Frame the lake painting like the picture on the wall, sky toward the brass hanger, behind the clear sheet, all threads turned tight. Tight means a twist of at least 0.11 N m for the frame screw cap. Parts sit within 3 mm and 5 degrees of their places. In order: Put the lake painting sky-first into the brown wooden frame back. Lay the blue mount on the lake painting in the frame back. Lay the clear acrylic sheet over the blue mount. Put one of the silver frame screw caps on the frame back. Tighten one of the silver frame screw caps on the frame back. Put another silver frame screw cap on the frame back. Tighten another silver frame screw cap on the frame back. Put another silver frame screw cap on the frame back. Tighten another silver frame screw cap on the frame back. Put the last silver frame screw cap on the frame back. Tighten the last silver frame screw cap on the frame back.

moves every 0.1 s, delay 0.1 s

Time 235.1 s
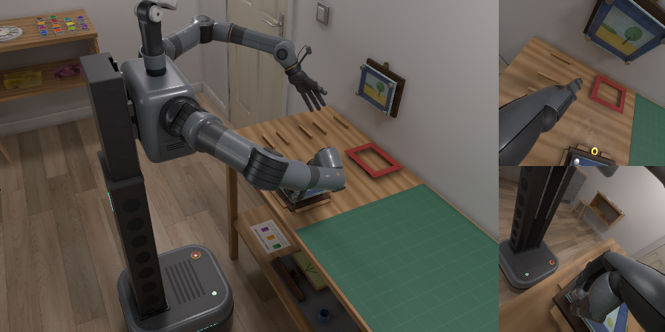C538 R540750534502600501423501564026t517525624i525568624m506568624r487542562e510664459 L561708615528549418455431443026t558397574i533360601m506347601r478356597e454659674

R501500500499449500500r500499504
R500500500498449500500r500499502
R500500500498448500500
R500500500499448499500e516500526
R500500501499448499500
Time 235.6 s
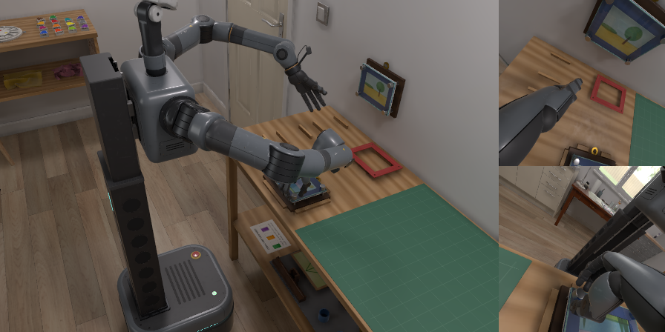C538 R541750534501600501404501473026t517526624i525568624m506568624r487540567e522671474 L561708615528549418455431443026t558397574i533360601m506347601r478356597e454659674

R500501501499448499500
R500501500499448499500
R500500500499448499500
R500500500499448499500
R499500500500449500500e501486500
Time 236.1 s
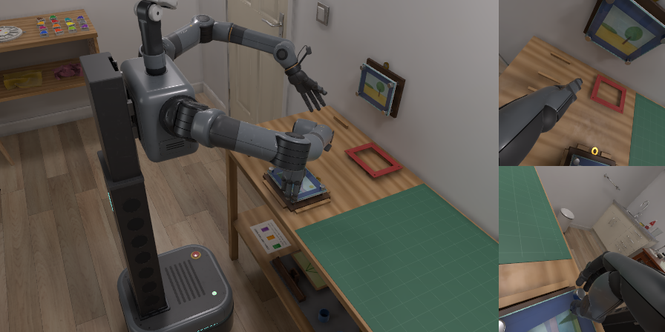C538 R541750535501600501469501405026t517526624i525568624m506568624r487540567e527669483 L561708615528549418455431443026t558397574i533360601m506347601r478356597e454659674

R499500500500449500500
R500499500500448500500
R499499500499449500500
R499500500499449500500
R499500500500449500500
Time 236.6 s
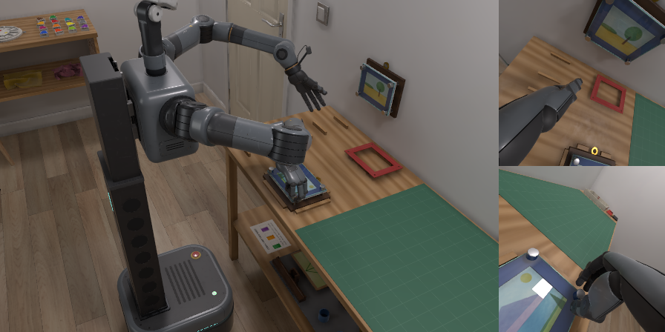C538 R540750535501600500561500421026t517526624i525568624m506568624r487540567e525661479 L561708615528549418455431443026t558397574i533360601m506347601r478356597e454659674

R500500499500448500500
R500500499500448500500
R499500499500449500500
R499500499501450500500
R500500499501453500500
